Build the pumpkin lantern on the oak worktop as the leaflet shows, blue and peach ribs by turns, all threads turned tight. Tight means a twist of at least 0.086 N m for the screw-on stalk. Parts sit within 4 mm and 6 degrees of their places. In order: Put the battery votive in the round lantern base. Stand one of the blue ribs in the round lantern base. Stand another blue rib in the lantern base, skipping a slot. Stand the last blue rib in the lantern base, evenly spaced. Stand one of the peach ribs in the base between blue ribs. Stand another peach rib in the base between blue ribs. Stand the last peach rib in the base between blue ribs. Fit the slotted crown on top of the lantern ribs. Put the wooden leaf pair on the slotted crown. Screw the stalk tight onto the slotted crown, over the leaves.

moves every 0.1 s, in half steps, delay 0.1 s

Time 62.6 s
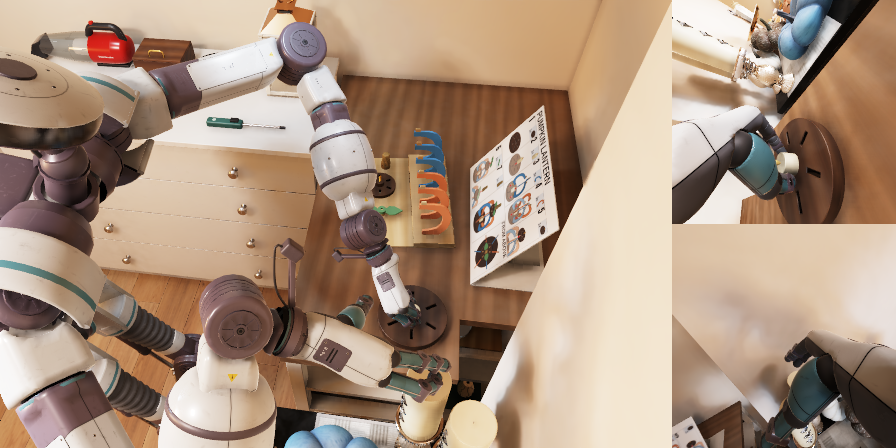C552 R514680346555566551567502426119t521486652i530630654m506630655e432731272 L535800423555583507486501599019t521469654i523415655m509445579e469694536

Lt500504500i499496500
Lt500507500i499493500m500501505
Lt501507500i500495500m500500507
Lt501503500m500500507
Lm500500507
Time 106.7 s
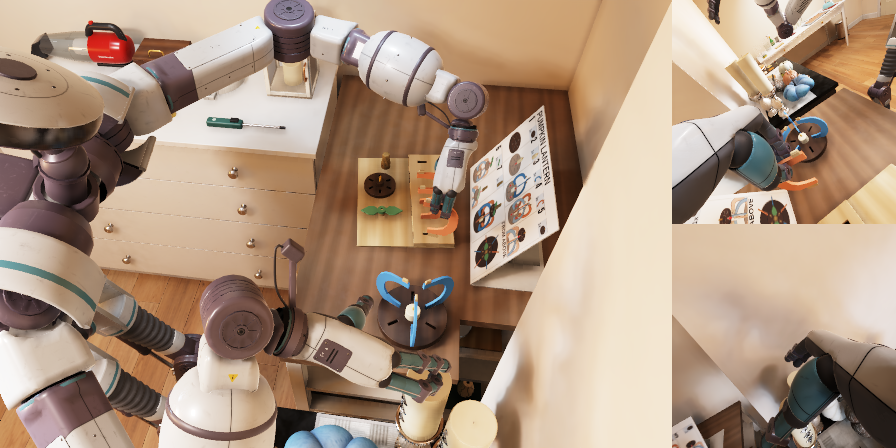C552 R514680346554566551567502426119t521486652i530630654m506630655e432731272 L552748462500600500522500598001t521454653i534433655m509431654e465681543

L491446402497522501500e539480441
L492446400497522501500e539480436
L490450399497522501500e537482436
L491458397499522502500e539486428
L493472398499522502500e539492423
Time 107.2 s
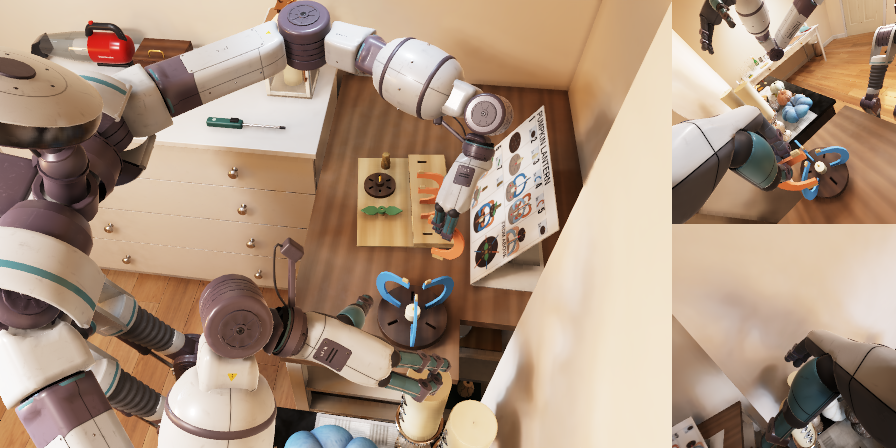C552 R514680346554566551567502426119t521486652i530630654m506630655e432731272 L549734436499600498541502591001t521454653i534433655m509431654e475675527

L493510407497520501500e531508431
L492562424497516501500e527532440
L496594450498510499500e519548458
L499608473498506499500e512556473
L499610487498504499500e506556481
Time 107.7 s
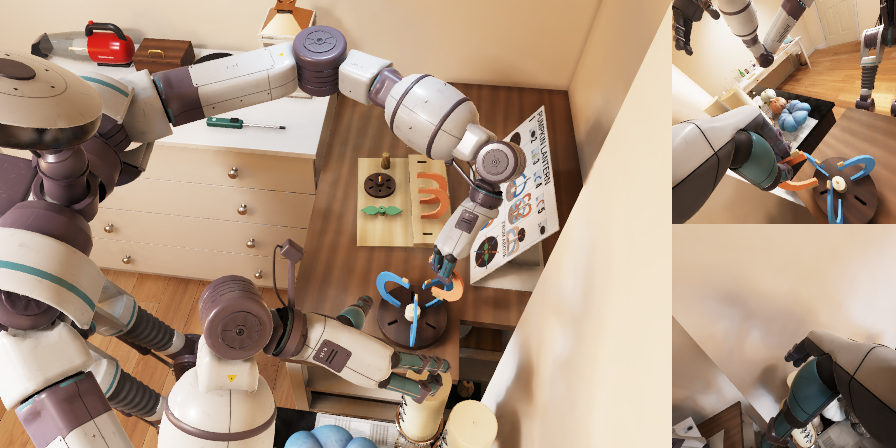C552 R514680346554566551567502426119t521486652i530630654m506630655e432731272 L548746416498600497554504584001t521454653i534433655m509431654e483680510

L499600493e504552486
L500580496e502540490
L498560499
L500530500
L500512500500500500500
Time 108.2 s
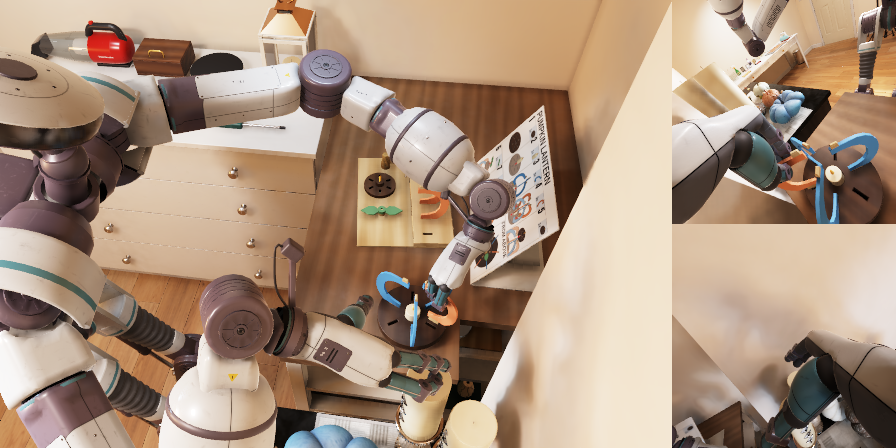C552 R514679346555566551567502426119t521486652i530630654m506630655e432731272 L548767414498600497555504583001t521454653i534433655m509431654e485692506

hold
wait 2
L499502502
L499506502499498502500
L499510502497498503500
L499512502497498503500
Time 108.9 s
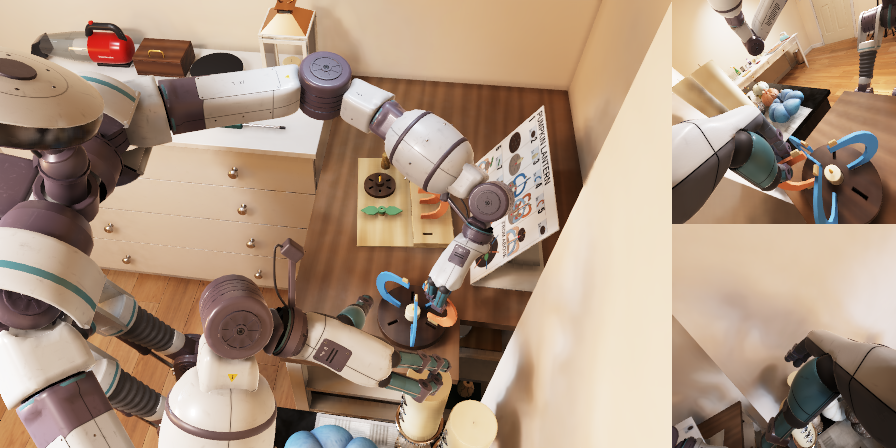C552 R514680346555566551567502426119t521486652i530630654m506630655e432731272 L548769415497600496555505583001t521454653i534433655m509431654e484693506

L499512502
L500512500499498502500
L500512500
L500512500
L500510500
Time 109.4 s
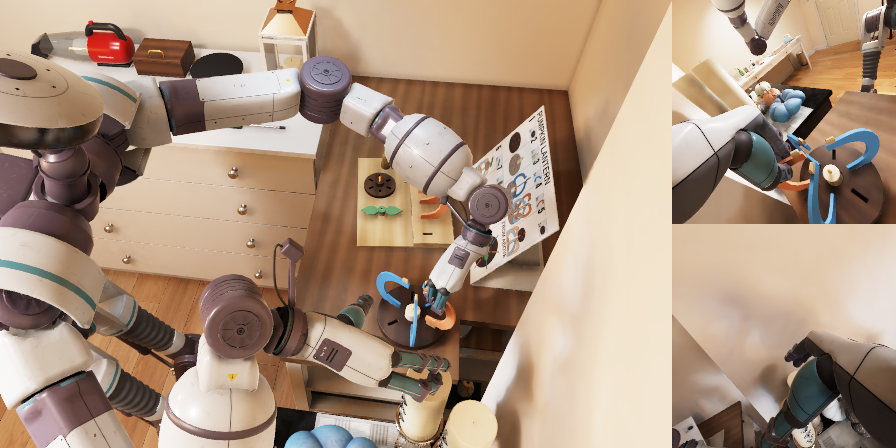C552 R514680346554566551567502426119t521486652i530630654m506630655e432731272 L548772415495600495554507584001t521454653i534433655m509431654e484696506

L500512500
L500512500
L500512500
L500510500
Le501496498
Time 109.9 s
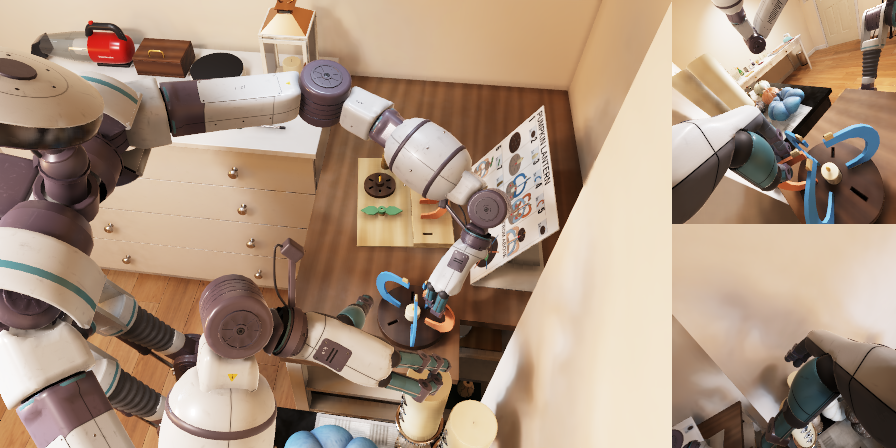C552 R514680346554566551567502426119t521486652i530630654m506630655e432731272 L548775415495600495554507584001t521454653i534433655m509431654e484698505

hold
hold
hold
L500500500
Lt501492498i499505498m499504498
L500500500t500497499i500502499m500502499
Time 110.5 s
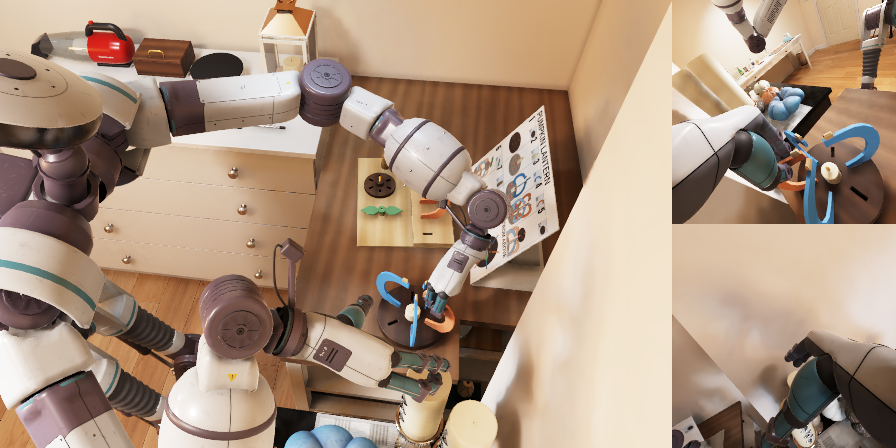C552 R514680346554566551567502426119t521486652i530630654m506630655e432731272 L548775415495600495554507584001t521454653i534433655m509431654e484697505

Lt500501500i500499500m500499500
hold
Li500499500m500499500
Lt500501500i500499500m500499500
Lt500503500i500497500m500497500
Lt500505500i499496500m500495500
Lt500503500i500495500
Li500495500m500498500
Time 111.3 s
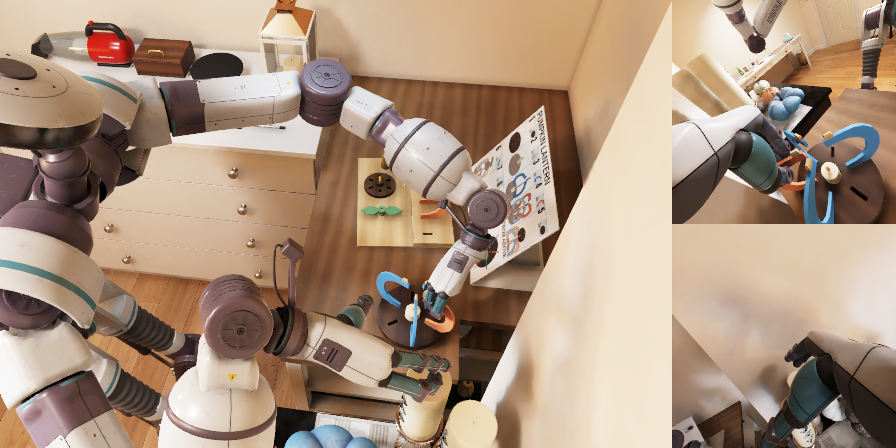C552 R514680346555566551567502426119t521486652i530630654m506630655e432731272 L548775415495600495554507584011t521459653i533429655m509426655e484697505

L500496500m500499500
L500476500t501503500i500495500m500496500
L502450505i500496500
L504430526500496500500e493458530
L504426550503492499500e487452549
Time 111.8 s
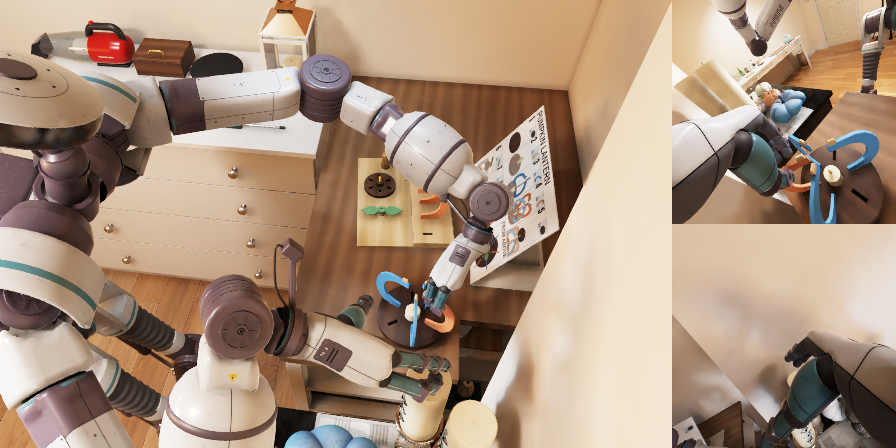C552 R514680346555566551567502426119t521486652i530630654m506630655e432731272 L548768415495600495553507584020t521462653i533422655m509422655e484695506

L506436575503486499500t500501500e477460566
L507456593502484501500e467474575
L509472603502482501500e465480574
L508486604502482501500e465486570
L508496604503482499500e461492568
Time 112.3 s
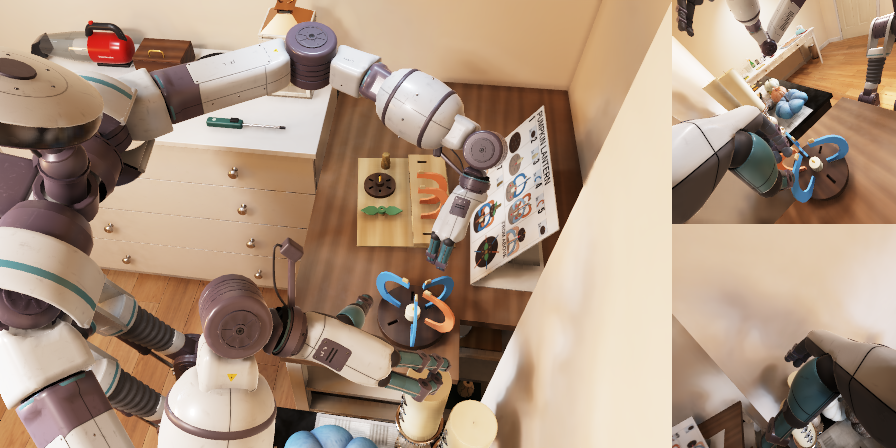C552 R514679346554566552567502426119t521486652i530630654m506630655e432731272 L549755438497600496541505591022t521463653i534421655m509421655e477686523

L510496605503482499500e460492565
L509500607503480499500e462494560
L507506606504480500500e460498556
L510504605503482499500e459498552
L508508604503482499500e461500548
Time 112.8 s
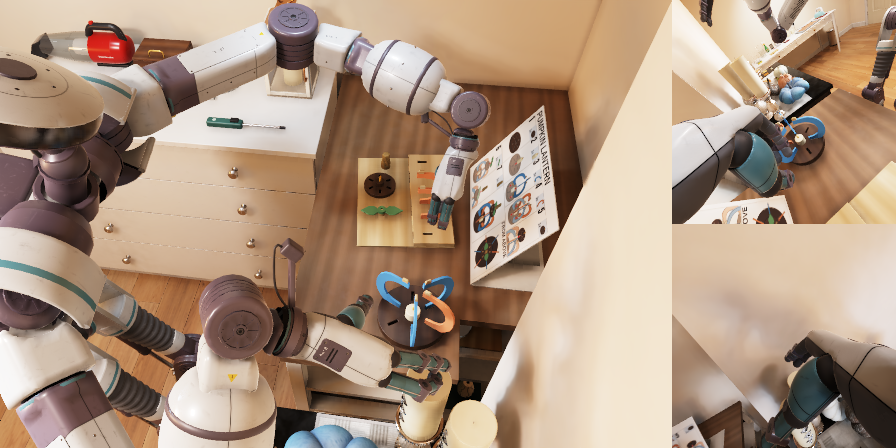C552 R514679346555566552567502426119t521486652i530630654m506630655e432731272 L552755466498600498524502597022t521463653i534421655m509421655e467684540

L507514606503482499500e463504545
L509512603503482499500e465502539
L509522598503482499500e467506534
L507530588503484499500e472510529
L505534562503488499500
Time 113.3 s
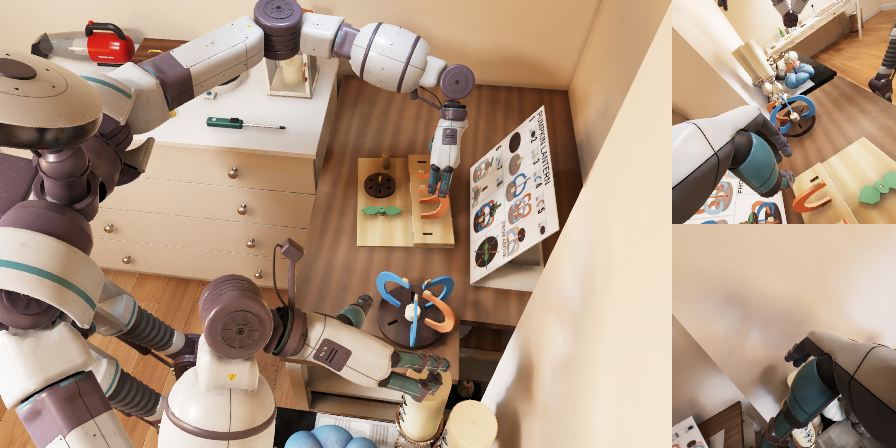C552 R514680346554566551567502426119t521486652i530630654m506630655e432731272 L554760493499600500508501600022t521463653i534421655m509421655e457685551

L503536532503494499500
L502522510
L501508503
hold
hold
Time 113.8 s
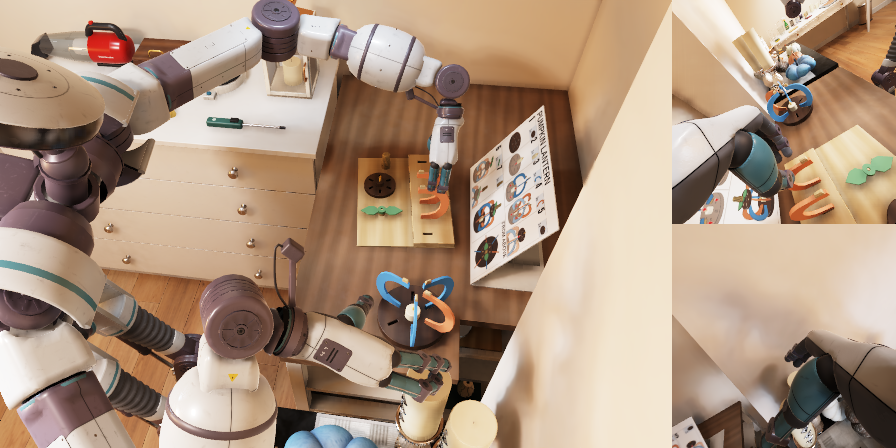C552 R514680346555566551567502426119t521486652i530630654m506630655e432731272 L554765500500600501504499600022t521463653i534421655m509421655e455688553

L500520500
L503540499501500498500t500499501i500503500m500502500
L503548499t500496501i500507500m500505500
L503538499t500495500m500505500e502512495
L500524500t500493500i500507500m500506500e502504496
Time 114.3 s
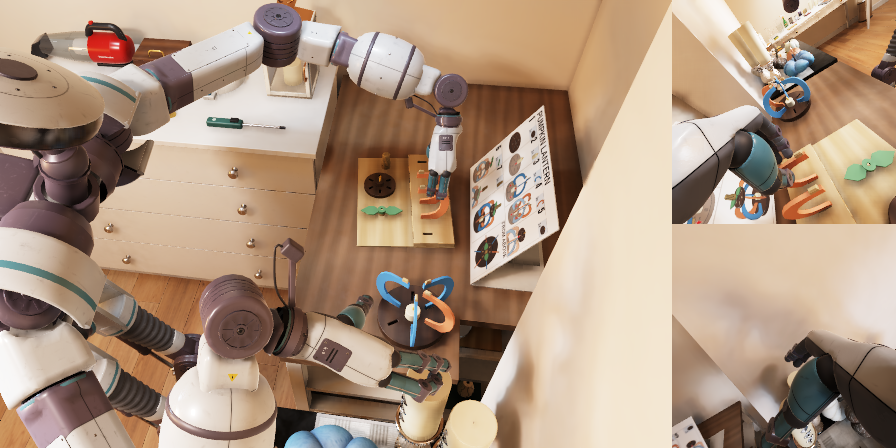C552 R514680346554566551567502426119t521486652i530630654m506630655e432731272 L555773500501600501504499600016t521461654i534426655m509424655e455691553

L498510499t500494500i500507500m500506500
Lt500494500i500507500m500506500
L500500500t500494499i500506499m500506499
L500502500t500497499i500503499m500501500
L500502500t500493498i499505498m499502499
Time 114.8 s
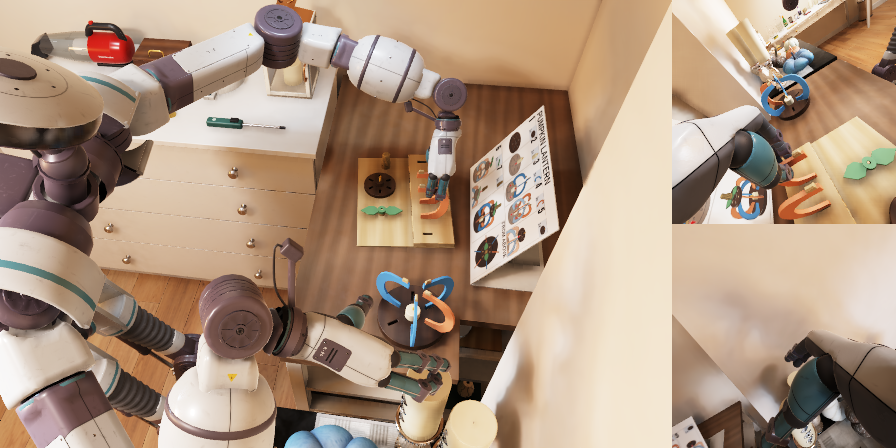C552 R514680346555566551567502426119t521486652i530630654m506630655e432731272 L555775500501600501504499600003t521456654i534433656m510432655e456692552

Lt501488496i498506498m499503498
Lt501486495i498507497m499505497
L500496500
L500474500i498508497m500506498
L500450496498496499500m500505498
L491440472498480499500
L482444446500460500500e465460535
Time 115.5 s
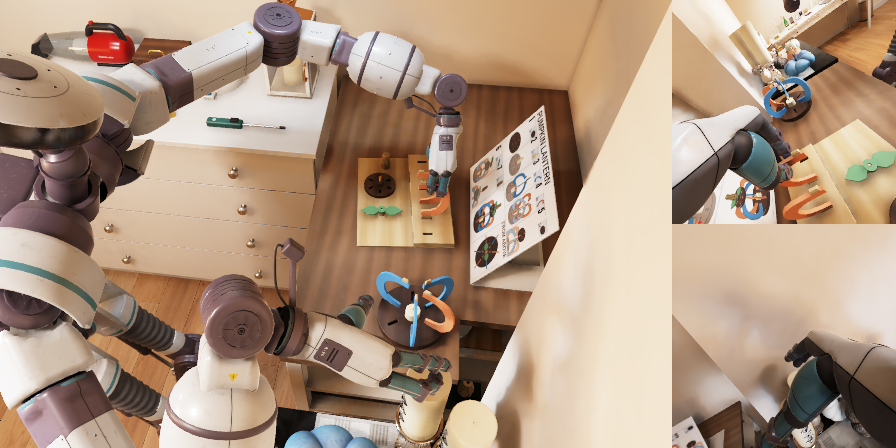C552 R515680346554566551567502426119t521486652i530630654m506630655e432731272 L555770500501600501503499600001t521454653i534433655m509432655e455690553

L479458425499446497500e459456539
L478472418497440497500e464460532
L476488421496442498500
L481492426496446498500
L481498435497450497500
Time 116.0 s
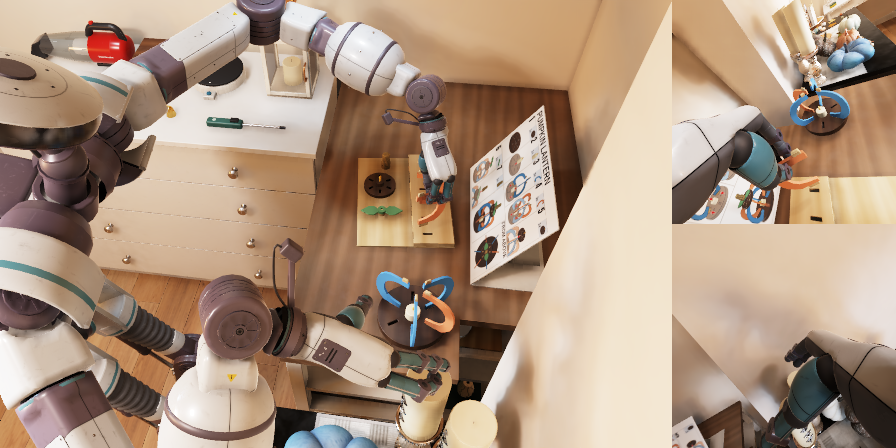C552 R514679346555566552567502426119t521486652i530630654m506630655e432731272 L550760482502600501458500591001t521454653i534433655m509432655e446680561

L483498440497456497500e502454495
L484498443497460497500e509462489
L484500443498460499500e511486490
L483502444498460499500e513516490
L485500445498460499500e511536494
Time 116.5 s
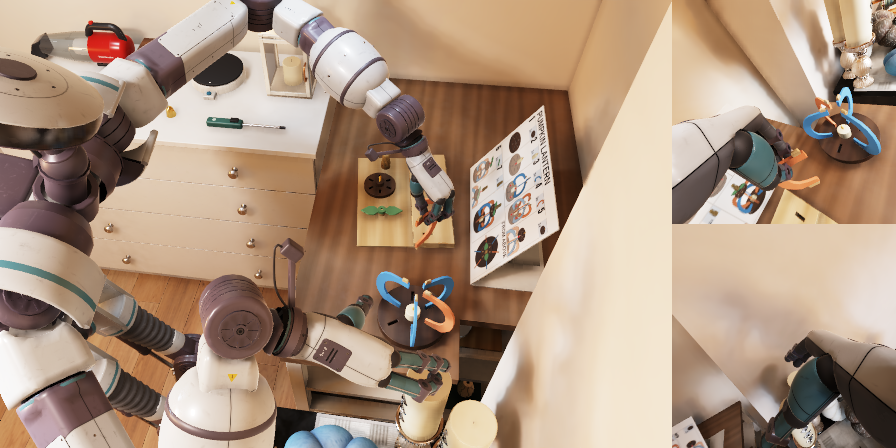C552 R514680346554566551567502426119t521486652i530630654m506630655e432731272 L545760466503600500426502567001t521454653i534433655m509432655e447671560

L484504438496454498500e519556487
L480508427497446497500e531572474
L479514420497440497500e548564456
L479522420499440497500
L484528434499452497500
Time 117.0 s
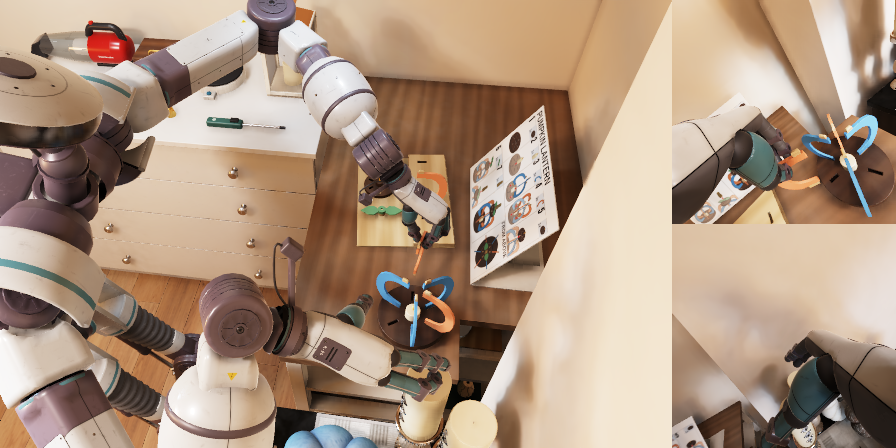C552 R514680346554566551567502426119t521486652i530630654m506630655e432731272 L540761448504600499404504528001t521454653i534433655m509432655e454685554

L489532460499472497500
L494530484500488500500
L497516497500496500500t502487497m499506497
L500504500
L500502500
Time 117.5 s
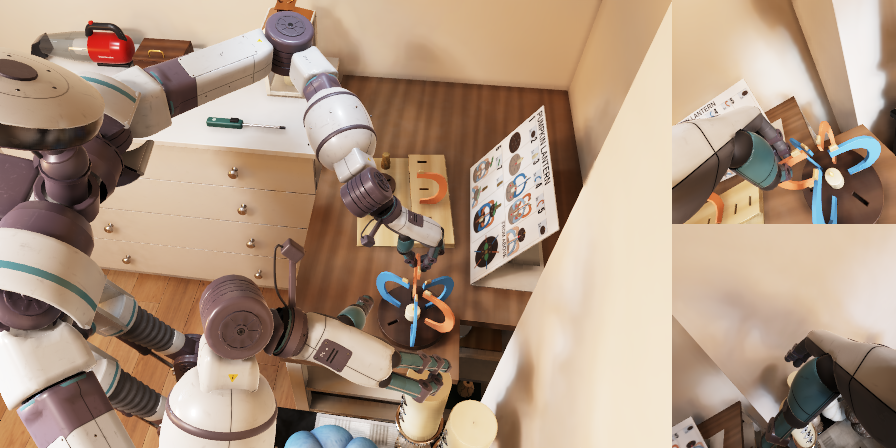C552 R514679346554566551567502426119t521486652i530630654m506630655e432731272 L538768438506600499400506503001t521454653i534433655m509432655e463692545

hold
hold
hold
L499502502
L498506504502502501500
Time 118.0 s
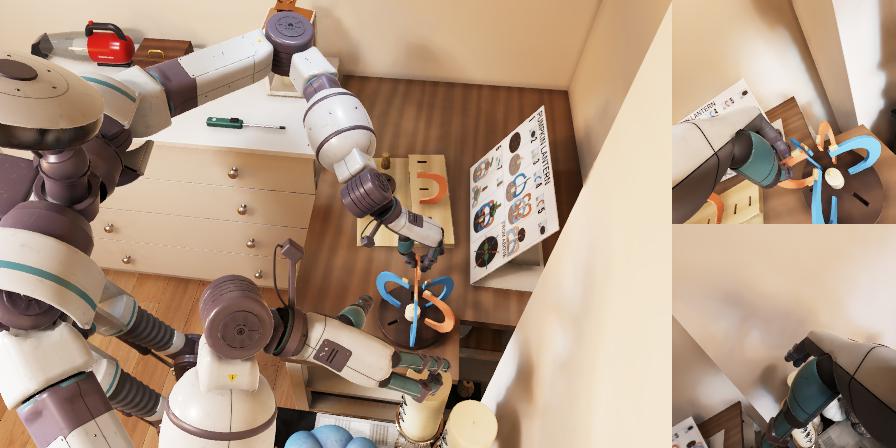C552 R514680346554566551567502426119t521486652i530630654m506630655e432731272 L538768438506600499400506503001t521454654i534433655m509432655e463692545

L497512503
L497512503502504501500
L497512501
L499510502
L500512500
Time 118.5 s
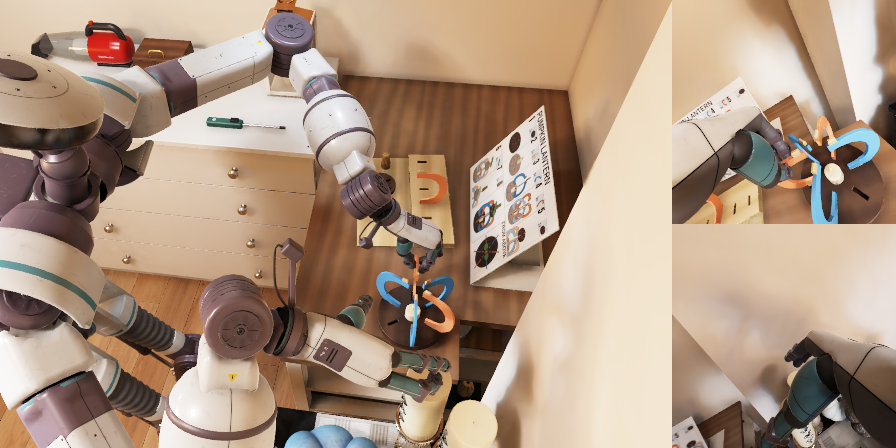C552 R514680346554566551567502426119t521486652i530630654m506630655e432731272 L537771439505600500400505506001t521454654i534433655m509432655e462693545

L500512500e502498496
L500512500
L500510500
L500514500
L500512500
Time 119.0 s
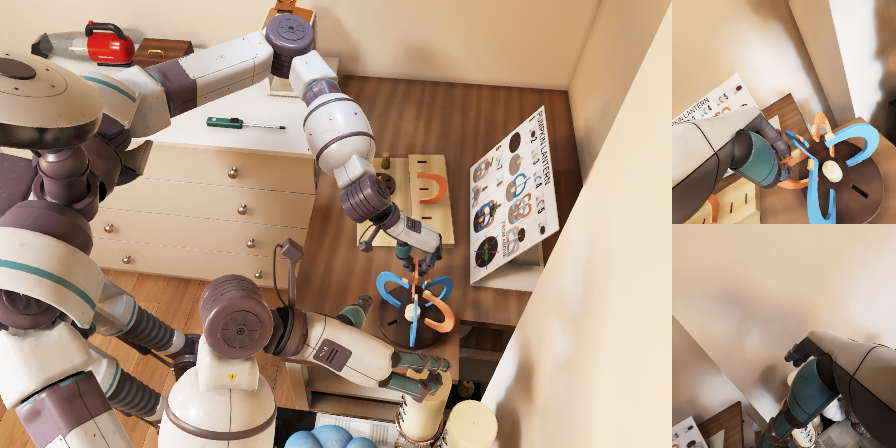C552 R514680346554566551567502426119t521486652i530630654m506630655e432731272 L537774439505600500400505506001t521454654i534433655m509432655e462694544

L500508500
hold
hold
L500502500501500503500
L500500500t502490497i499506498m500505498
Lt501497499i500502499m500502499
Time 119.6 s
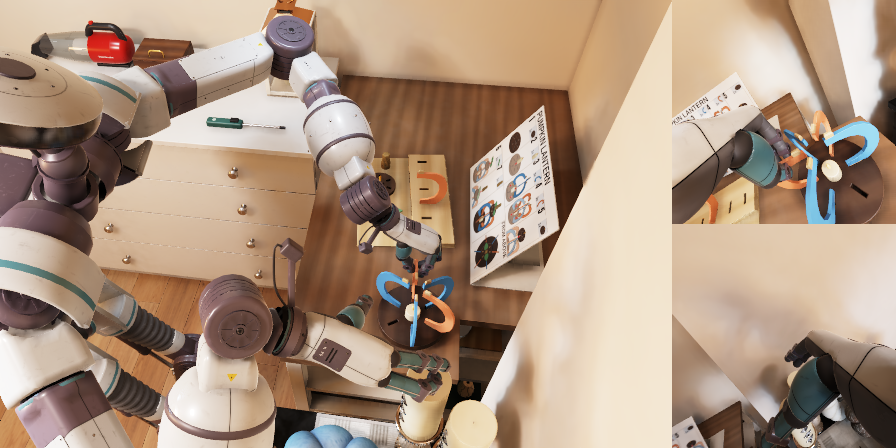C552 R514680346555566551567502426119t521486652i530630654m506630655e432731272 L537775439505600500400505506001t521454654i534433655m509432655e463694544

Lt500501500i500499500m500499500
L500500500
Li499499500m500499500
Lt500501500i500499500m500499500
Lt500503500i500497500m500497500
Lt500506499i500492499m500494499
Lt500504499i500494499
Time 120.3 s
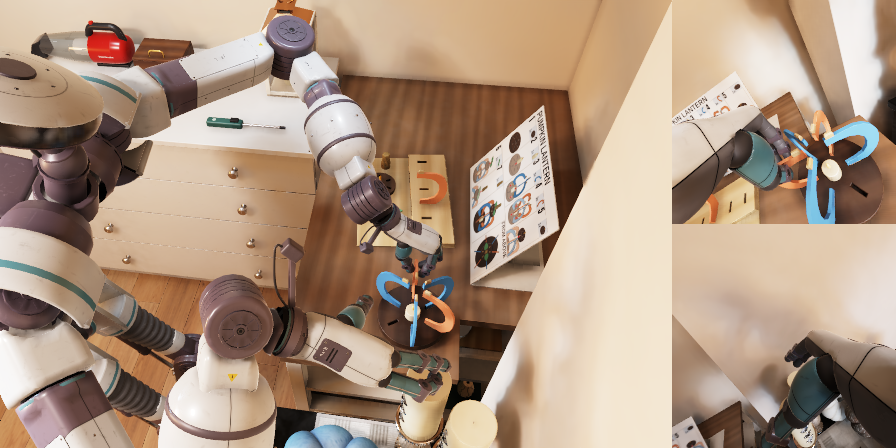C552 R514680346554566551567502426119t521486652i530630654m506630655e432731272 L537775439504600501400504506008t521457654i534430655m509428655e463694544

Lt500501500m500498500
L500496500t501500500m500499500
L501480503500498500500t501503500i500496500m500496500
L503462512500494500500m500496500
L512458542498474499500t500503500e488480517
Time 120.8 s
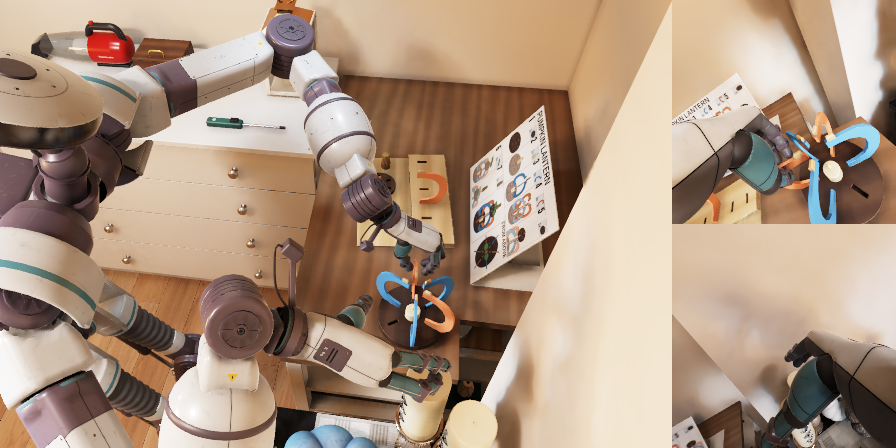C552 R514680346554566551567502426119t521486652i530630654m506630655e432731272 L537772439504600501400504505018t522461653i534423654m509423654e463694544

L519464576497454501500e485482519
L524474594499442502500e485488519
L526480599499440502500e486496516
L528484600499438502500e490494513
L525486601499438502500e494494508
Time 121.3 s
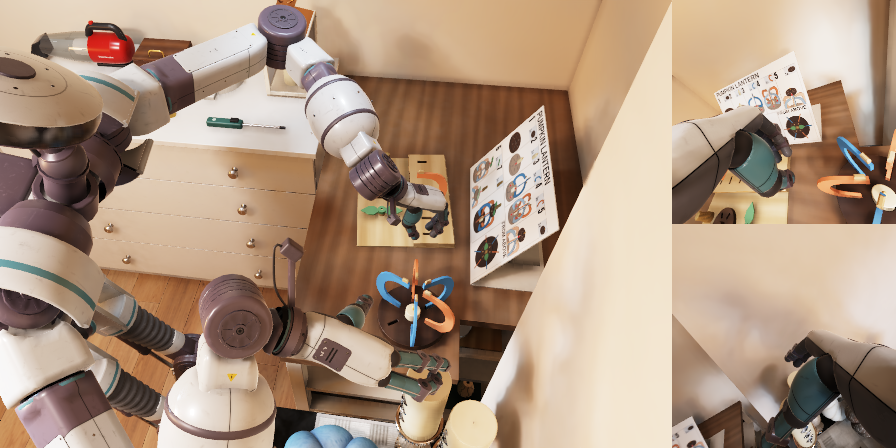C552 R514680346555566551567502426119t521486652i530630654m506630655e432731272 L543764461503600500408503461022t522463653i534421654m509421654e459690549

L526484599502438501500e496496505
L526486599501438503500e500498500
L526488599501438503500e501498498
L525492601501440503500e503500497
L528492600502440501500e504500495
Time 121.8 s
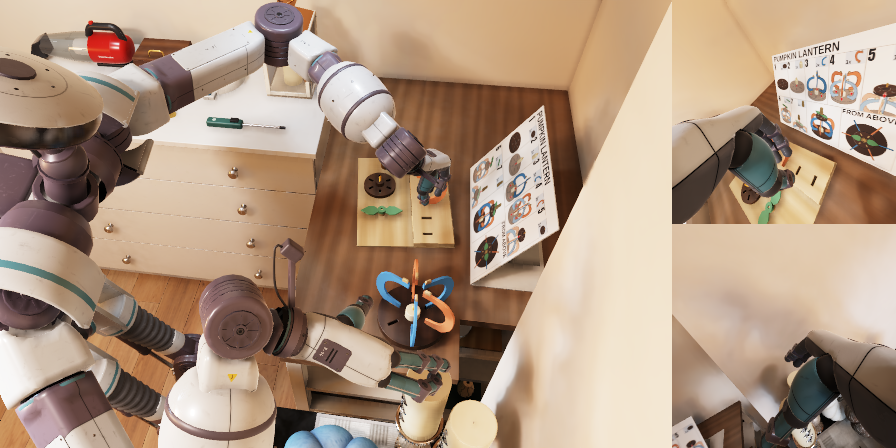C552 R514680346554566551567502426119t521486652i530630654m506630655e432731272 L549761487502600500443501418022t522463653i534421654m509421654e457689551

L526500599502438501500e509506491
L526506595502442501500e509508489
L523514587501448503500e513510486
L515526559501464503500
L508532530502480501500
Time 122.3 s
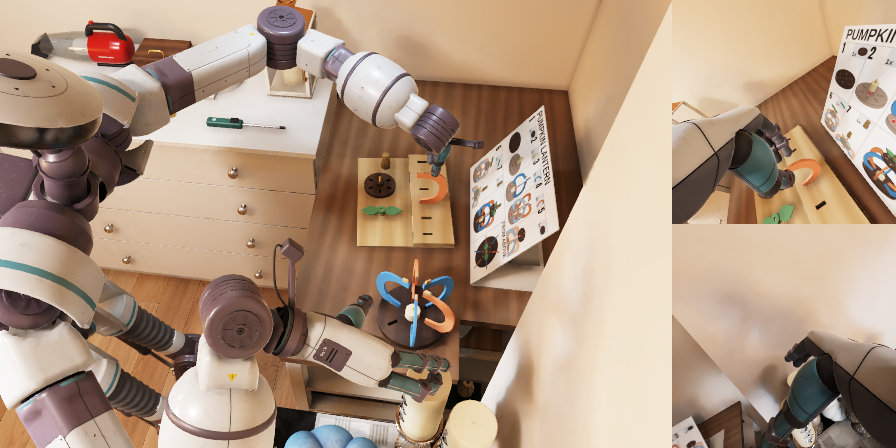C552 R514680346555566551567502426119t521486652i530630654m506630655e432731272 L555762511500600499490499400022t522463653i534421654m509421654e458691549

L502522510
hold
hold
hold
L500502500
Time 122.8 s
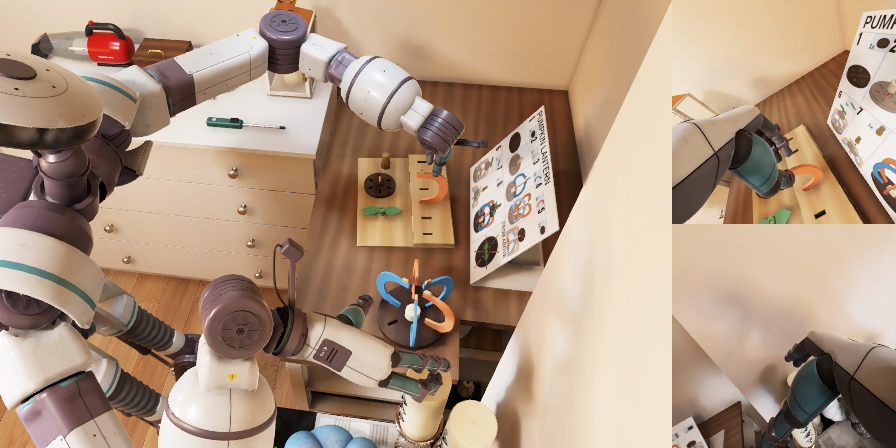C552 R514679346555566551567502426119t521486652i530630654m506630655e432731272 L556765514500600500496500400022t522463653i534421654m509421654e459693548

hold
L502502501
L502502501
L500502500
hold
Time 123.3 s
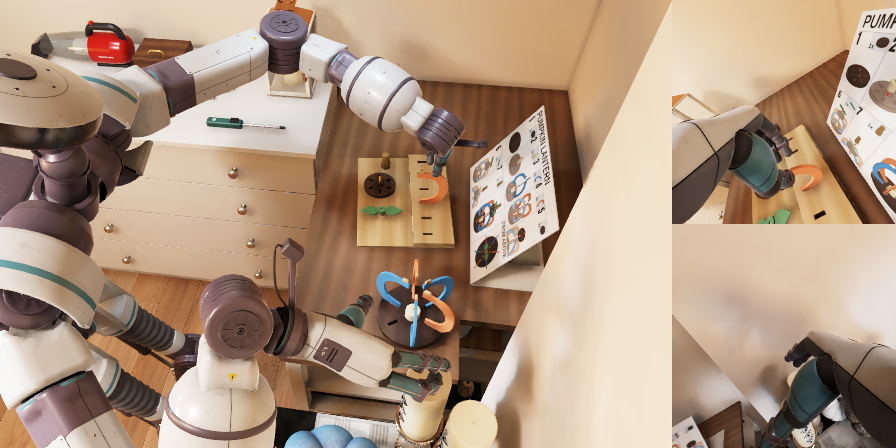C552 R514680346554566551567502426119t521486652i530630654m506630655e432731272 L556766514500600500495500400022t522463653i534421654m509421654e459693548

hold
L496520500
L489538500500498500500t500498500i500501500m500501500
L491544500t500494500i500504500m500505500
L498534499
L500522500t500495500i500505500m500505500
